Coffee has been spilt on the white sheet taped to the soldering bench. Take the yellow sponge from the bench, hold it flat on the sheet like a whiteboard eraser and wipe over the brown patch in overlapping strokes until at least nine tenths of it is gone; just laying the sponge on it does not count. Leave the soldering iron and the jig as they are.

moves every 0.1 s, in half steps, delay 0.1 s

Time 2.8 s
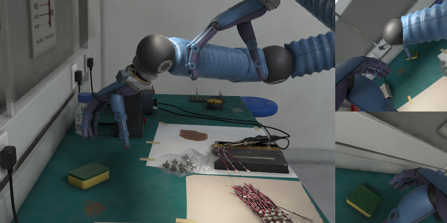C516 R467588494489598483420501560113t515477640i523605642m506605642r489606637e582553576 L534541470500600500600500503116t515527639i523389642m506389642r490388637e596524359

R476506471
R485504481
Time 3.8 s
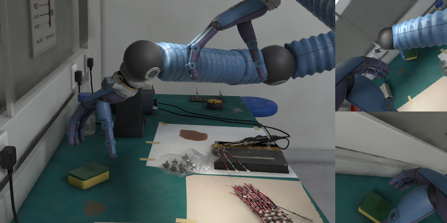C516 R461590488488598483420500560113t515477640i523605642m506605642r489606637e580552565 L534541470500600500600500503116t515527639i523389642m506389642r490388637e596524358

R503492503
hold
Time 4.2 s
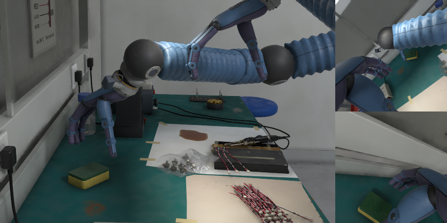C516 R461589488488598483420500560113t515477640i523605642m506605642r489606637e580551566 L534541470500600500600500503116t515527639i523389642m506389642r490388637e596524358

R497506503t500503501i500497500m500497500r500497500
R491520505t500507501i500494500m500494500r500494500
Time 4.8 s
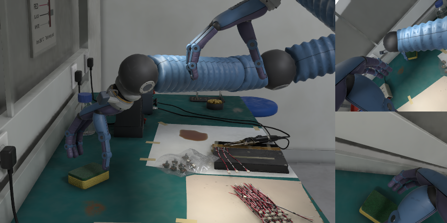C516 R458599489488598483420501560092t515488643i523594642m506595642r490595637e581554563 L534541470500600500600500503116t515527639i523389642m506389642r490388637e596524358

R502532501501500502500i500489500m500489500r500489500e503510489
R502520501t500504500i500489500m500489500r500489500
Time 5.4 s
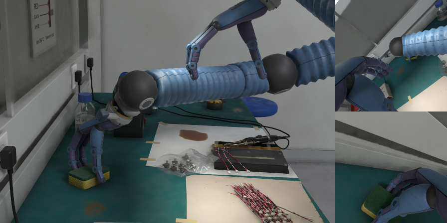C516 R458606489488598484420500560062t515497642i523574642m506574642r490574637e582557562 L534541470500600500600500503116t515527639i523389642m506389642r490388637e596524358

Rt500511501r500498500
Rt500511501
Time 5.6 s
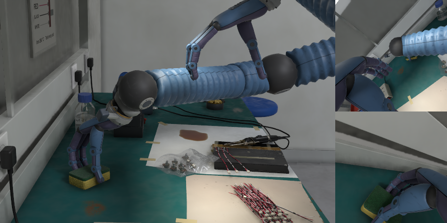C516 R458606489488598484420500560055t515502643i523572642m506573642r490573637e582557562 L534541470500600500600500503116t515527639i523389642m506389642r490388637e596524358

Rt500503500i500496499m500497499r500496500
Rt500508502i499491499m500494499r500493500
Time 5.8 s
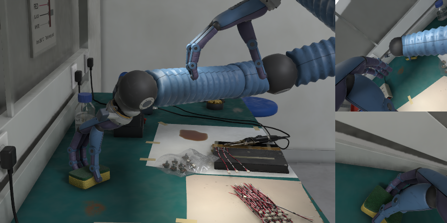C516 R458606489488598484420500560049t515508644i523572643m506572642r490572638e582557562 L534541470500600500600500503116t515527639i523389642m506389642r490388637e596524358

Rt500514502i499488497m500492498r500491500
Rt500516502i499489498
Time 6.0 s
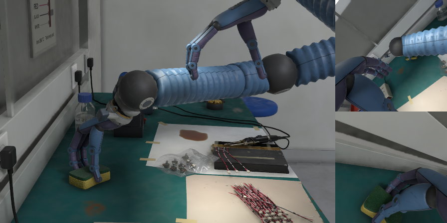C516 R458606489488598484420500560045t515508644i523568642m506569642r490569638e582557562 L534541470500600500600500503116t515527639i523389642m506389642r490388637e596524358

Rt500514501i499491498m500495499r500494499
Rt500509501i500494499m500496500r500495499
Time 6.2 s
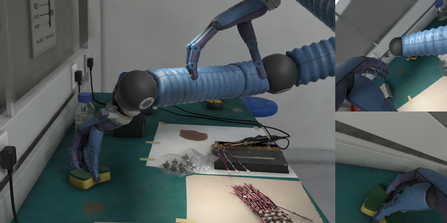C516 R458606489488598484420500560037t515513645i522564641m506566641r489565638e582557562 L534541470500600500600500503116t515527639i523389642m506389642r490388637e596524358

Rt500505500r500494499
Rt500503500i500497500
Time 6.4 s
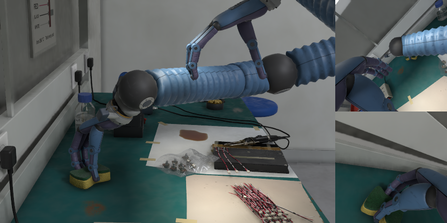C516 R458606489488598484420500560034t516514645i523563641m506564641r489564638e582557562 L534541470500600500600500503116t515527639i523389642m506389642r490388637e596524358

Rt499502500i500498500m500498500r500495500
Rt499502500
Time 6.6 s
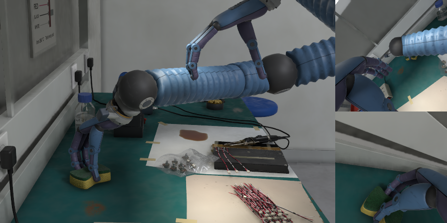C516 R458606489488598484420500560037t516512644i523563642m506564642r489562638e582557562 L534541470500600500600500503116t515527639i523389642m506389642r490388637e596524358

Rt499502500i500498500
R502490501t500502500i500499500m500499500
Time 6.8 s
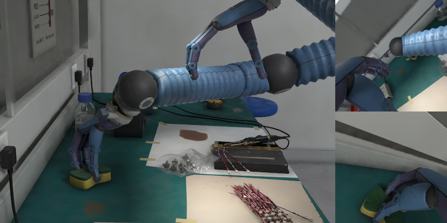C516 R458606489488598484420500560038t515511644i523563642m506564642r489561638e582557562 L534541470500600500600500503116t515527639i523389642m506389642r490388637e596524358

R502480501t500502500
R506460507
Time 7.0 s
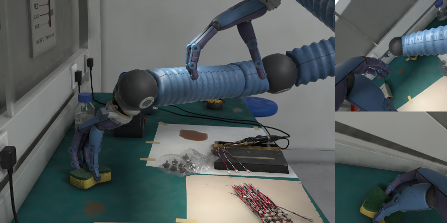C516 R458605489488598484420500560039t515510644i523564643m506564642r489561638e582557562 L534541470500600500600500503116t515527639i523389642m506389642r490388637e596524358

R512438515t499502500
R527426530
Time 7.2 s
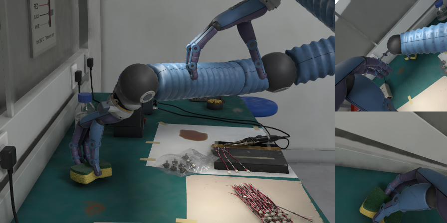C516 R459601490488598484420500560040t516510644i523564643m506564642r489560638e581556563 L534541470500600500600500503116t515527639i523389642m506389642r490388637e596524358

R542426549e508488568
R555438566500498500500t499502500e516494589
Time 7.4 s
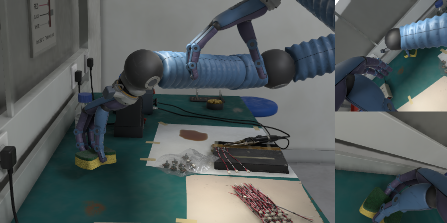C516 R462593493487598484420499560040t516509644i523564643m506564642r489560638e581555568 L534541470500600500600500503116t515527639i523389642m506389642r490388637e596524358

R564454576500496500500e526506597
R569472579499496498500e535514598
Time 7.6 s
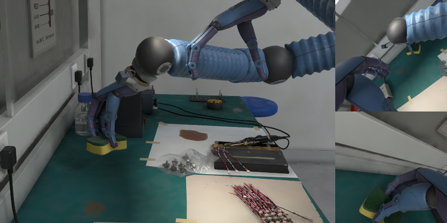C516 R468587501487598484419499559040t516509644i523564643m506564642r489560638e583554578 L534541470500600500600500503116t515527639i523389642m506389642r490388637e596524358

R572484582499496498500e541516599
R572492584499494498500e545516598
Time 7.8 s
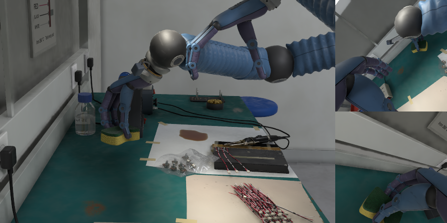C516 R475585509487598483419499558041t516509644i523564643m506564642r489560638e587555589 L534541470500600500600500503116t515527639i523389642m506389642r490388637e596524358

R572492584499494498500e550512594
R574494582499494498500e554510591
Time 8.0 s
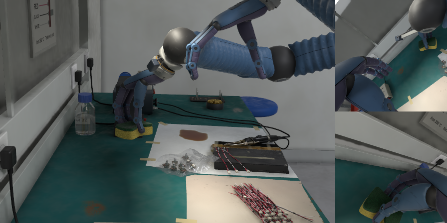C516 R483585518487598483417499556041t516509644i523564643m506564642r489560638e592556601 L534541470500600500600500503116t515527639i523389642m506389642r490388637e596524358

R574494582499494498500e555506591
R572500582499494498500e559506588
